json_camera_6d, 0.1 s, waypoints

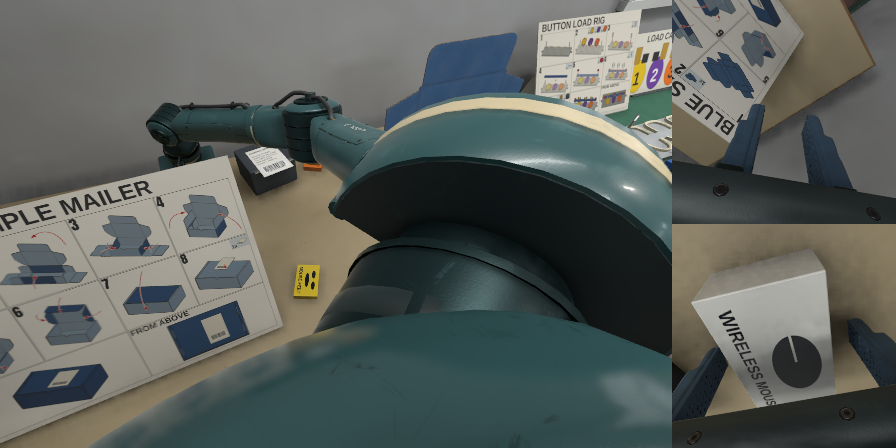R -327 -81 733, -9 50 86, -91 31 -27, 105. L -469 55 182, -11 62 78, -50 64 -58, 34. Base. Head -60 48. Camera 513, 0 -67 -74
{"right": {"position": [-0.327, -0.081, 0.733], "rotation": [0.403, 0.811, -0.424, -0.911, 0.310, -0.273], "gripper": 0.105}, "left": {"position": [-0.469, 0.055, 0.182], "rotation": [0.856, 0.460, -0.238, -0.505, 0.640, -0.579], "gripper": 0.034}, "base": [0.000, 0.000, 0.000], "head": [-1.050, 0.840]}

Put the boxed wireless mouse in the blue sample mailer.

{"right": {"position": [-0.327, -0.081, 0.733], "rotation": [0.413, 0.808, -0.420, -0.906, 0.318, -0.279], "gripper": 0.067}, "left": {"position": [-0.469, 0.054, 0.183], "rotation": [0.856, 0.460, -0.238, -0.505, 0.640, -0.579], "gripper": 0.034}, "base": [0.000, 0.000, 0.000], "head": [-1.048, 0.840]}
